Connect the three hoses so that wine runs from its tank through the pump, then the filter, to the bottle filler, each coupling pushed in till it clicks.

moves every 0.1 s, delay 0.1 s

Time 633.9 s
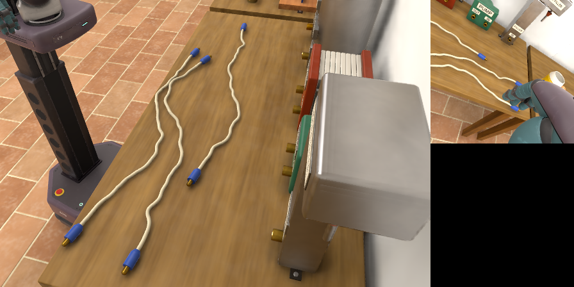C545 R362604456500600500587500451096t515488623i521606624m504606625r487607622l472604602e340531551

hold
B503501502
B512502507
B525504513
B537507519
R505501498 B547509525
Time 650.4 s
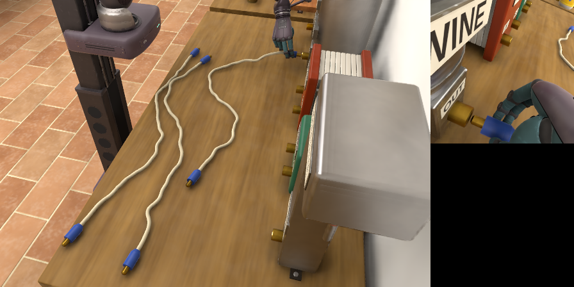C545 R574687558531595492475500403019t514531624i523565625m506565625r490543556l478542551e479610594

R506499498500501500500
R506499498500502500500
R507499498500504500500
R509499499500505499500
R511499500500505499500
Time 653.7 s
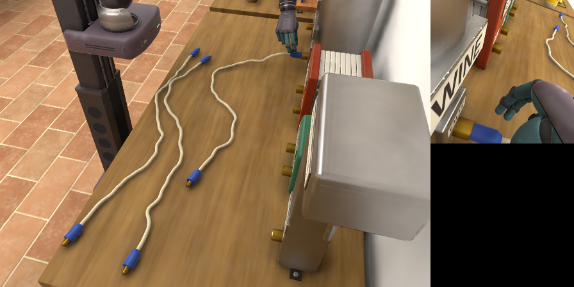C545 R574676557530594486460499408044t515517624i523576626m507576625r490541562l478539556e481605591

R460473462500520500500r500501503e491477505
R458483451500520500500e492483504
R458487447500520500500r500500502l501500502e494484501
R458489446500519500500
R458490446500519500500r500499501
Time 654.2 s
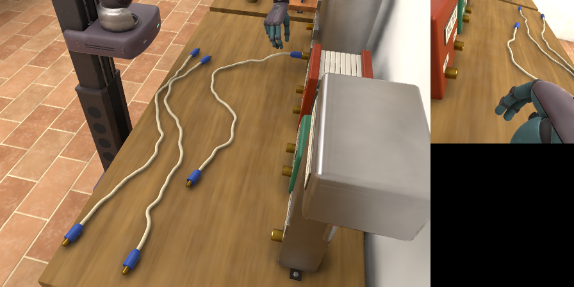C545 R560667542526594479438500421044t515517624i523576626m507576625r490542564l478539558e477597592

R458490446500519500500r500499501
R458490445500519501500
R459490445500519501500
R458491445500519501500
R458490446499520500500
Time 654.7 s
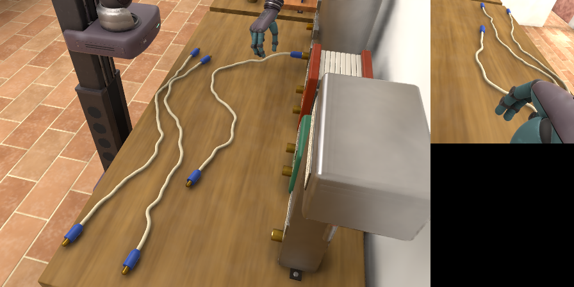C545 R543663519519595473419500441044t515517624i523576626m507576625r490540566l479539559e478590589

R458490446499520500500
R459490446500519500500
R459490445500519500500e515496476
R459490445500519500500
R458490445500519500500
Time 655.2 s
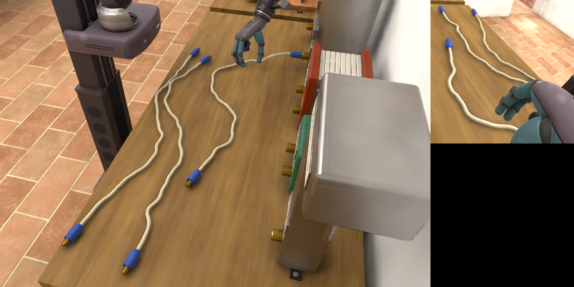C545 R526659496511594469406500466044t515517624i523576626m507576625r490540566l479539559e482586581

R459490446500519500500
R460490448500518500500
R465492454500516500500
R470493461500513500500
R477495471499510500500
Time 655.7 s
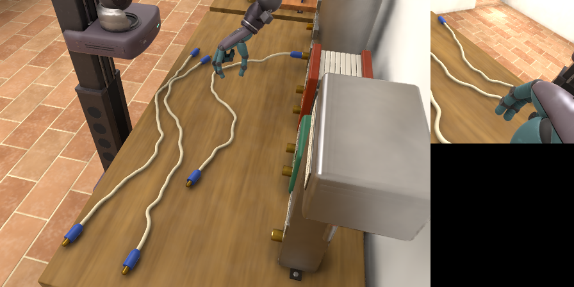C545 R508655472502595468400500494044t515517624i523576626m507576625r490540566l479539559e490584565

R484496480499507500500
R490498489
hold
hold
hold
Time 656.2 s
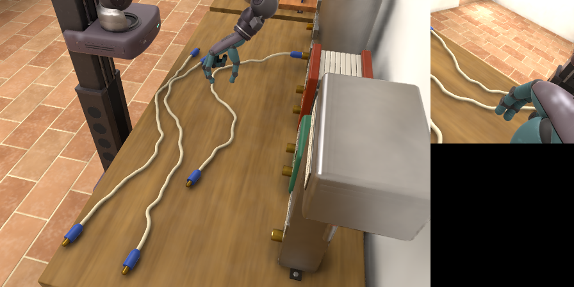C545 R503654466499594467400500502044t515517624i523576626m507576625r490540566l479539559e492584561

R499499499
hold
B499497501
B498487506
B497472512
B496458518
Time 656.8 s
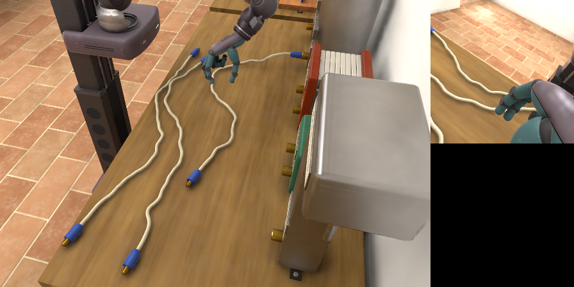C545 R502654463500594466400500500044t515517624i523576626m507576625r490540566l479539559e489584557

B495448522
B495441525
B494439526
B494442525
B495449523
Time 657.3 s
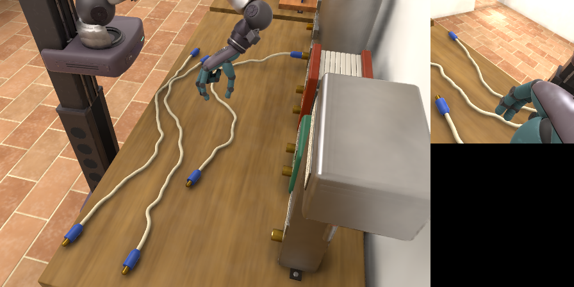C545 R499654442503594467400500491044t515517624i523576626m507576625r490540566l479539559e478584536

B497459519
B498471513
B498485506
hold
R498499503
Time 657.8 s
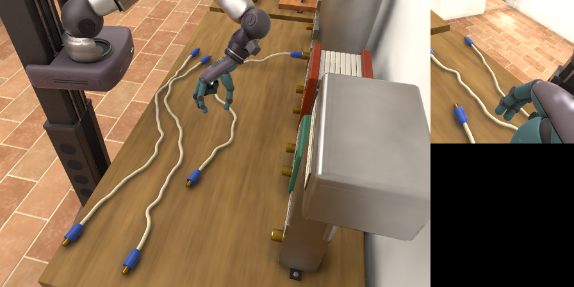C545 R498654433504594467401500487044t515517624i523576626m507576625r490540566l479539559e473584526

hold
hold
hold
R497503495500502500500 B500500500
R495507492500504500500
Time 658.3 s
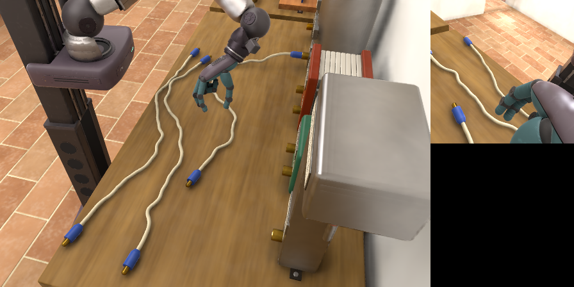C545 R498654434504594467401500488044t515517624i523576626m507576625r490540566l479539559e473584527

R492513486500507501500
R489519479501511501500
R486527471501515502500
R483534464501518503500
R481540461501521503500
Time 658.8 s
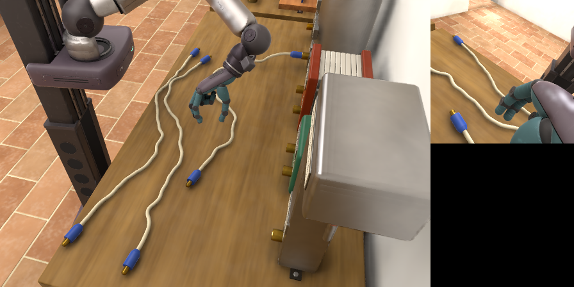C545 R494663425496594467400497504044t515517624i523576626m507576625r490540566l479539559e480591516

R480543460501522503500
R481546463502522502500
R483546468502521502500
R487543475502518502500
R490537482501515502500
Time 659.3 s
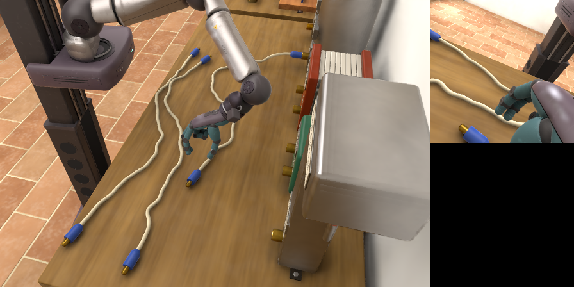C545 R487680412484595472405493532044t515517624i523576626m507576625r490540566l479539559e487602497

R493528488501511501500
R495520492501508500500
R497511496500505500500
R498505498
hold
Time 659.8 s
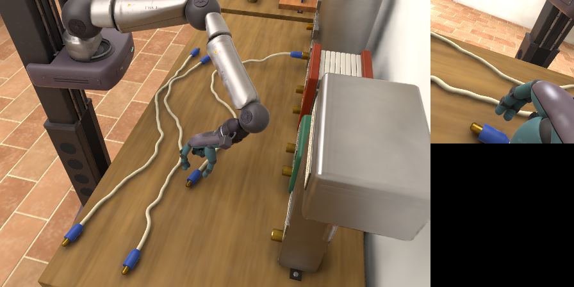C545 R484690408478595476411491545044t515517624i523576626m507576625r490540566l479539559e489611485

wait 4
R499499501
hold
hold
hold
R497503501500502500500t500503501i500497500m500497500
R496507502500503500500t501506500m500497499
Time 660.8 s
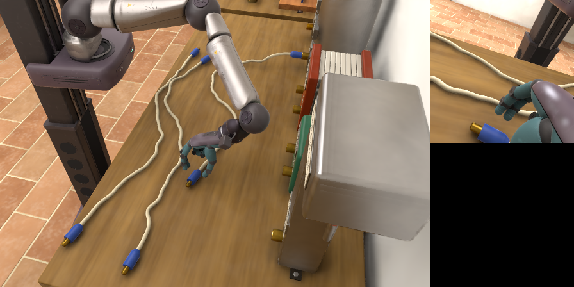C545 R484691408478594476411491545043t515518624i523576626m507576625r490540566l479539559e489611484

R495514503501504500500t500504500i500495500m500495500
R496518503501504500500t500503500i500498500m500498500
R497519502t501511498i500494499m500494499r500500498l500500499
R498517501500502499500t500503500i500497500m500498500r500499500l500499500
R498511500t501512497i499492498m500493498r500500498l500500499
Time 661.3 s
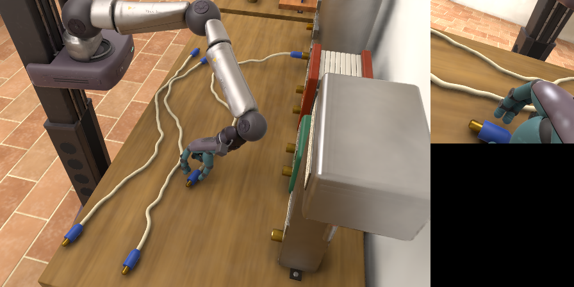C545 R483697409477595478414491550026t516528623i523569625m507569625r490540565l479539559e489615482

Rt500501500i500499500m500499500r500500501l500500501e500506501
R499501500500500500500t499496501i500502501m500501501
Rt499498501i500501501m500500501
Rt501511497i500494498m499494498r500500498l501500498
Rt502524492i499487496m499488495r500500497
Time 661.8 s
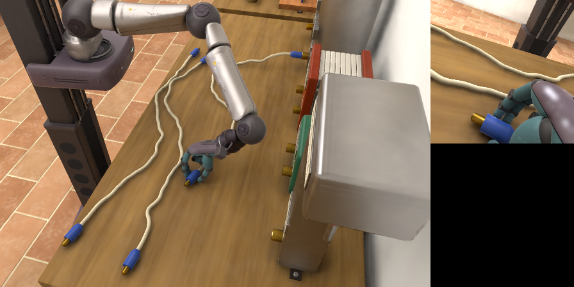C545 R483699409477595477414491550023t515529623i523567625m506566625r490540565l479539559e489617482

Rt503525491i499486496m499488495l501500497
Rt502523492m500489496r500500497l501500497
Rr500500497
Rr500500497l500500498
Rr500500497l500500498
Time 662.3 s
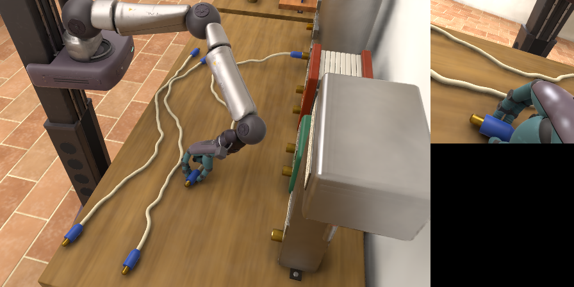C545 R483699409477595477414491550019t515531623i524565625m506565624r490540561l479539555e489617482

hold
Rt503523491r500501497l500501498
R499499500
R500496500500498500500
R501492500500495500500r499501499l500501499
R502484501500490499500
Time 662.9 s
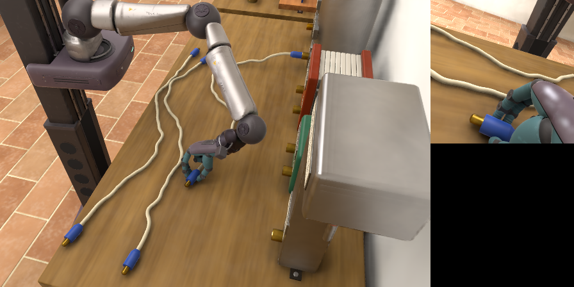C545 R483698409477595477413491548019t515531623i524565625m507565624r490541557l479540552e489616483

R504477501500486499500
R506470501500482499500r500502499l500501499
R507466502499479499500
R508463501499476499500
R508463501499476499500
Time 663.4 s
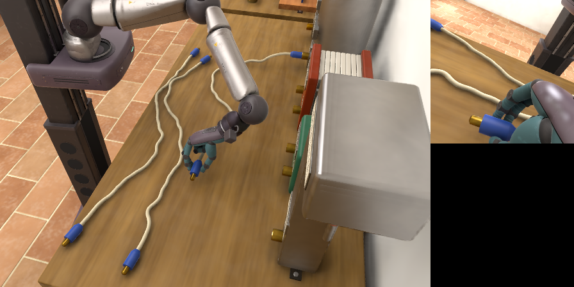C545 R486686409486595472403493524018t515532623i524566625m506564624r490543556l478542551e488607494

R510467501500475499500
R512473501500476499500
R516483501500476499500t502515495i498490497m499494498
R520491501500476499500t502514496i498491497
R523498501500476499500e496498519
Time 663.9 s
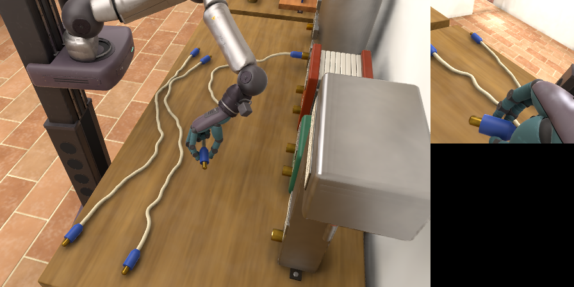C545 R493676409498595469401494489018t515532623i524566625m506564624r490543556l478542551e485599506

R524502501500476499500e496500518
R524504500500475499500
R524504500501475499500
R525504500501476499500
R524504500501476499500
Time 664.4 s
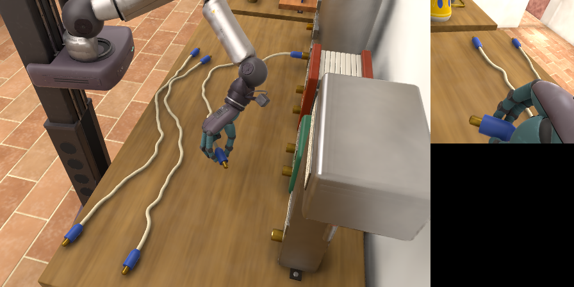C545 R504678410510595471411496455018t515531623i523565625m506563624r490543556l478542551e484598512

R525504500500476499500
R525504500500476498500
R525504500501476498500
R525504500501476498500t503517494
R525504499501475499500t502515495m500495498
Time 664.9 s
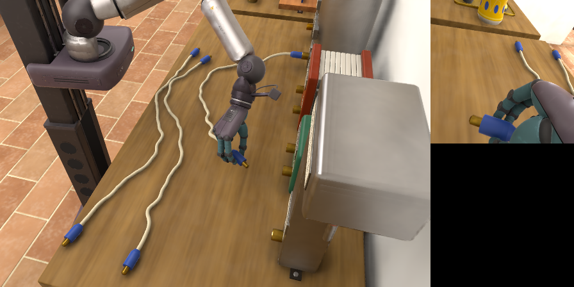C545 R515680410521595478432498427018t515531623i523565625m506563624r490543556l478542551e482595514

R525505499500475499500
R525507497500476499500i499491498
R526510496501476499500t502516495
R525513494501478499500t502519493i499489497m500493497
R523513494501481499500t503522492i498487496m500492497
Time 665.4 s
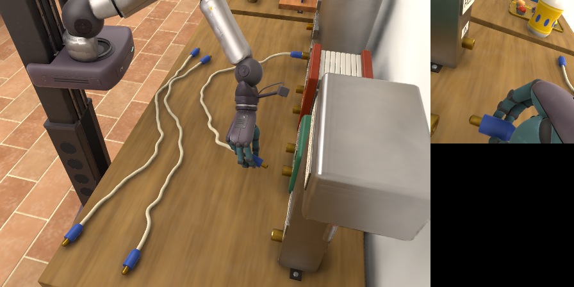C545 R527683410528595487461499408018t515531623i524566625m506563624r490543556l478542551e482591509

R517511494501485499500t503523492m500491497
R512508496500489499500t503524491i498485495m500490496
R506505498t502521493i499486496m500491497
R502502499t502516495i499488497m500493498
Ri498489497
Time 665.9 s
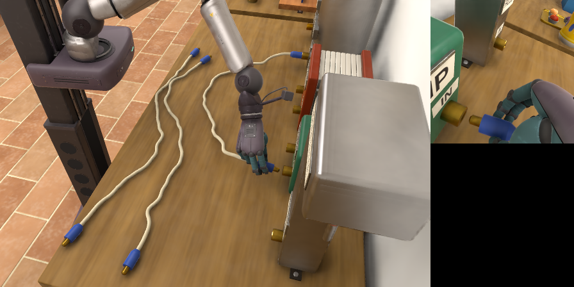C545 R532687408530595492475499403018t515531624i524565625m506563625r490543556l478542551e483590503

Rt502517494
Rt502518494
hold
R499500500500500499500
R499500500500500496500
R500501500499500493500
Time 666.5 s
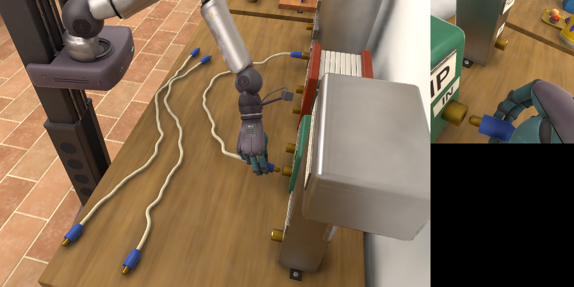C545 R533687408531595492475500403018t515531624i523565625m506563625r490543556l478542551e483590503

R501502500498501490500
R502502500497501490500
R503502500498501492500
R504501499498500495500
R505500498
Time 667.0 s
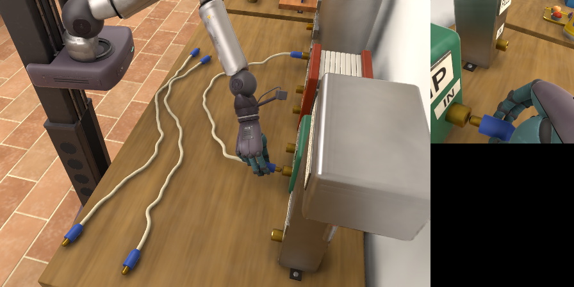C545 R534688408542590489474500403018t515531624i523565625m506563625r490543556l478542551e483591505

R506500497500501499500
R507499498500502499500
R507499498500503500500
R508499499500504500500t503519494i499489497m500493497
R511499500500505500500t504521492i499488496m500491496
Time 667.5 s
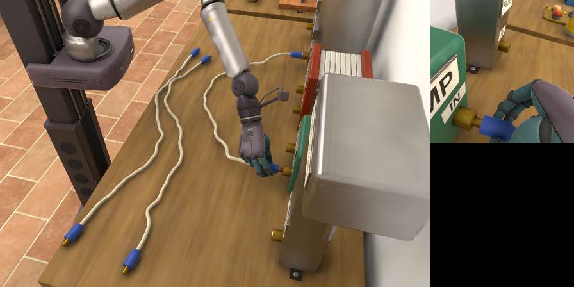C545 R536688408542590487472500404018t513531623i523565625m506563625r490543556l478542551e484594506

R512498501500505499500t505524491i499487496m500489495
R513499501500505499500t506525490i498486495
R513498501500504499500i498486496
R515498501500504499500
R516498501500503499500
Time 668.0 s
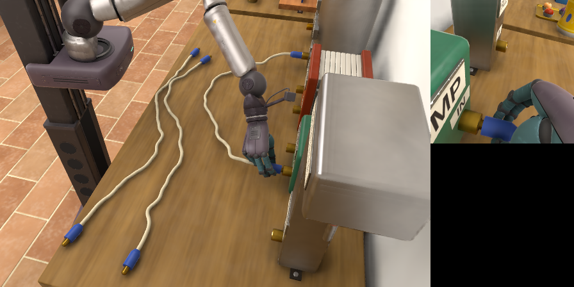C545 R539688407541590484464500407017t511532623i522565625m507564625r490543556l478542551e485600508

R516498501t506524491i499486496m499488495
R515498500500498499500
R513499499500495499500
R507498499500494499500
R504498500499493498500
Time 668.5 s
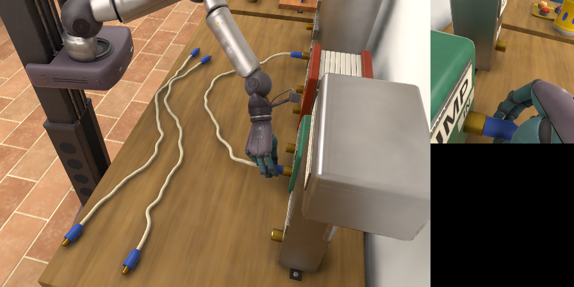C545 R540688407540590483462500407017t510533623i522565625m506565625r490543556l478542551e485601507

R501498499499493498500
R498498500500493499500
R497498500500494499500
R497498500500495500500
hold
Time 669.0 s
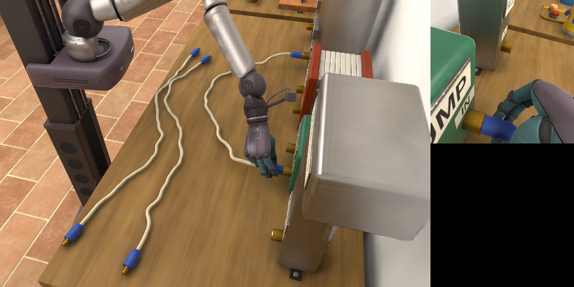C545 R539688407543590487470500405017t513532623i523565625m506564625r490543556l478542551e485596506

hold
Rt502525490
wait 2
R499499500t501513496i500493498m500494498
Rt501500500i500499500m500499500
Rt500498500i500502500m500502500
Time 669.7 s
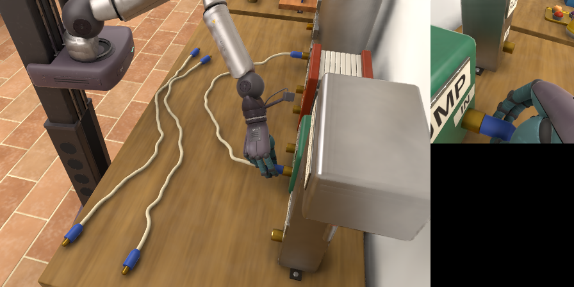C545 R539688407543590487472500404018t513531623i523565625m506564625r490543556l478542551e485596505

R499499500501500500500t500496500i499504500m500504500
R498494500501501500500t500489500i500510500m500511500r500499502l500499501
R496487500500503500500t501488501i500511500m500512500r500497503l501497503
R493476501500506501500i501506500m500507500r500499505l500499504
R490466501500510501500t501496500r500499503l500499503
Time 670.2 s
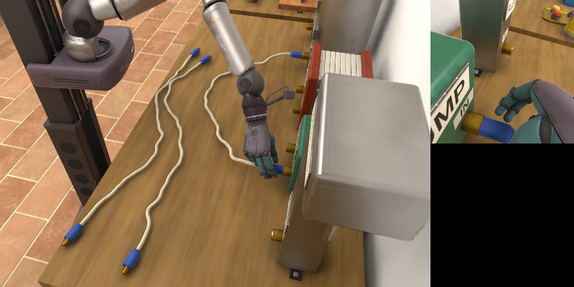C545 R538685407542590486469500405043t514519624i523577625m506577625r490541559l478540554e484594506

R483461497500515502500r500500502l500501504
R473462490500519502500i500499500r500500502l501499504
R462474479501522502500r500500502l501499504
R454487470501523502500r500500502
R449497464501524502500r500500502
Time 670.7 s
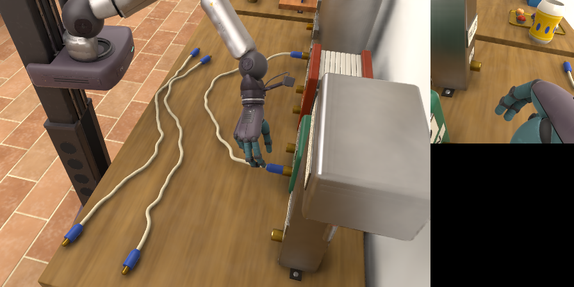C545 R527672402535591477446499416043t515518624i524576625m506576625r490541563l479539559e482591509

R447501462501524503500r500500502
R447502462501524503500r500500502
R447502462502524502500
R447502462502524502500r500499501
R447502461502525502500
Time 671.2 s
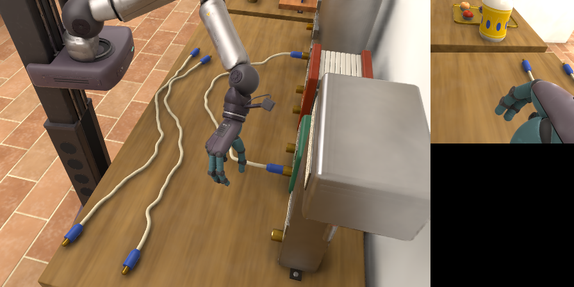C545 R505673385522592469420499440043t515518624i524576625m506576625r490541565l479539559e486595498

R447502462501525503500
R448502462501524503500
R447502462501524503500
R447502461501524502500
R447502461501524502500
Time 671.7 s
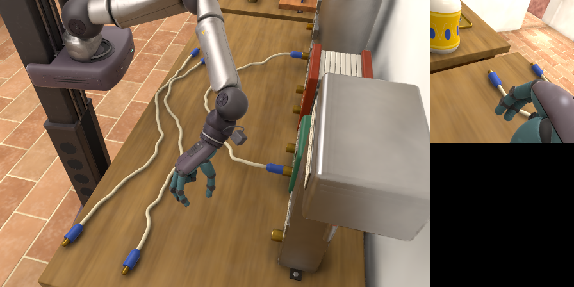C545 R483674369506594465404496472043t515518624i524576625m506576625r490540566l479539559e487601480

R447502461501524502500
R447503462502524502500
R448505463502524502500
R452514465502524502500
R457523469501522502500
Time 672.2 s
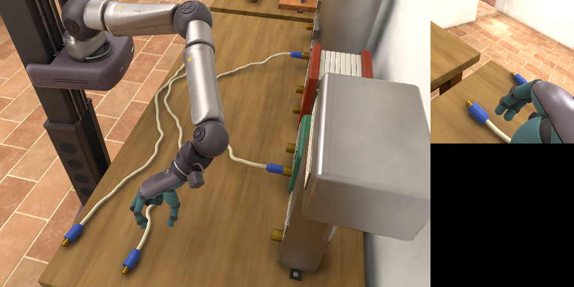C545 R461676353491594468400493506043t515518624i524576625m506576625r490540566l479539559e482608455

R466532476501519501500
R475535483501515501500
R484530490501511500500
R490523495501507500500
R495513499500504500500
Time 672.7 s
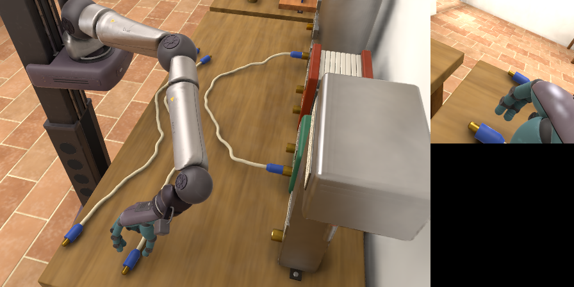C545 R451688345484595472404491527043t515518624i524576625m506576625r490540566l479539559e474617440

hold
hold
R499499501
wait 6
R498501502500503500500t501503500i500498500m500499500
R496504502500505500500t501510499i500495499m500495499r500501498l500501498
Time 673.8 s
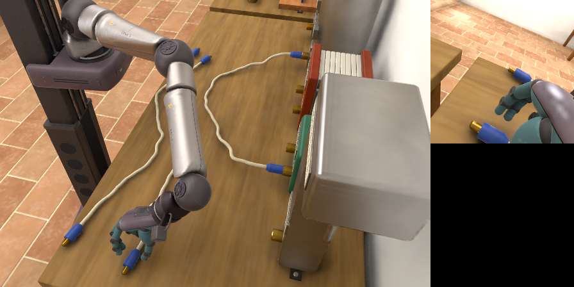C545 R450691345483595472405491529043t515518624i524576625m506576625r490540566l479539559e472620437

R495511502500507500500t500504500i500495500m500495500r500500501l500501500
R494516502500508500500t500503500i500495500m500496500r500500501l500500501
R496518502t500499500i500500501m500500501
R497517501t500508499i500497499m500497499r500500499l500500499
R499511501t500501501i500499500m500498500r499500500l501500500
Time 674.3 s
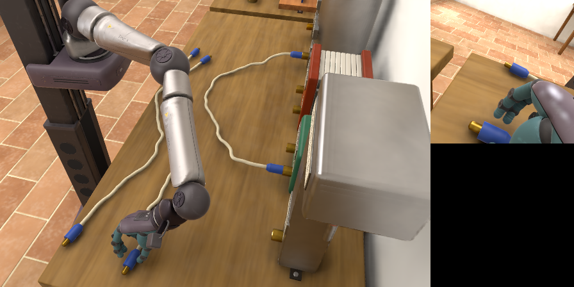C545 R448696345480595474408491538032t515524624i524571626m506571625r490540566l478539560e469624433

R499506501t500505499i500495499m500496499r500500499l501500499
R499502502t501512497i499492499m500493498r500500497l500500497
Rt500503500i500496500m500496500r500500501l500500501
Rt500495501i500502500m500500501
Rt500505499i500497499m500498500r500501501l500500501
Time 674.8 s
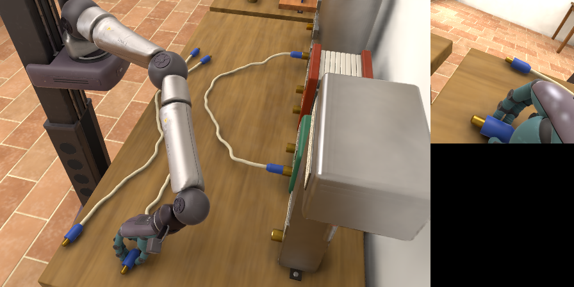C545 R448699345480594474408491538022t515529624i524566625m506566625r490540565l479539559e468625433

Rt501518495i499492498m500494498r500500497l500500497
Rt502527490i498486496m500488495l501500497
R499499501t502524491r500500497l501501497
Ri498485496m499487495r500500497l501501498
Rt503523492l501500498
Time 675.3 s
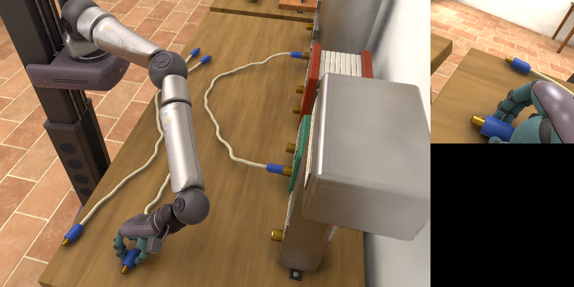C545 R448699345480595474408491538019t515532623i523566625m507566625r490540562l479540556e468625433

Rm499487495r500500497l500500498
Rl500500498
R499498501
R501495501500498499500t503524491i498487496r500501498l500501498e504501504
R502489502500496499500e508495509
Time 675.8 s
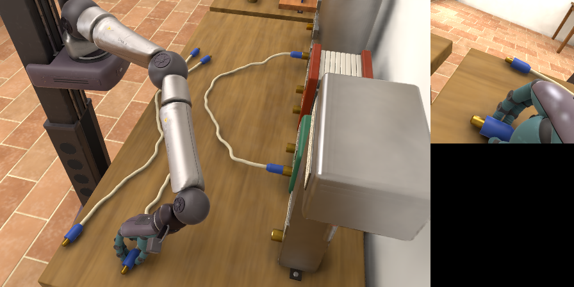C545 R448698345480595474408491538019t515531624i524565625m506565625r490540559l479540553e469625433

R506479503500492499500
R508468504500488499500r500501498l500501499
R512458505500483499500
R514450506500479499500
R518449507499477499500r499502499
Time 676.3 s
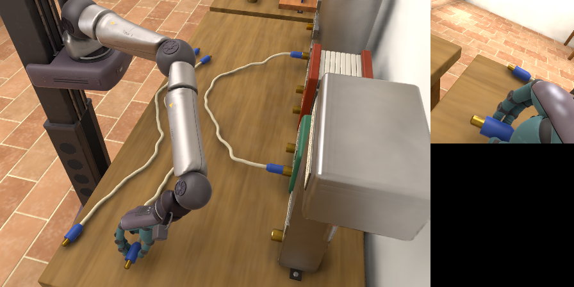C545 R452688346486595472403492523019t515531624i523565625m506565625r490541556l478542551e476615443

R520452508499475499500
R525465509500475499500
R529477509500475499500
R534491510500475499500
R537499510500475499500
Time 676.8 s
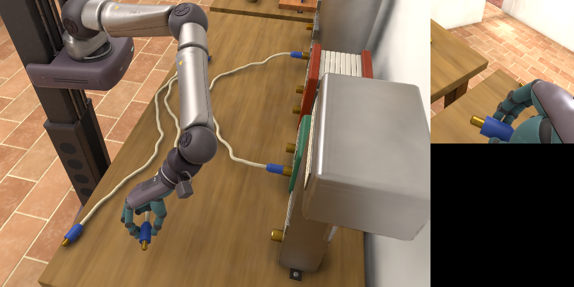C545 R463672349499595469401494487019t515531624i523565625m506565625r490543556l478542551e482602458

R538504511501475499500e508494526
R539505511501476499500e506494523
R539506511501476499500
R539506510500475499500
R539505510500475499500
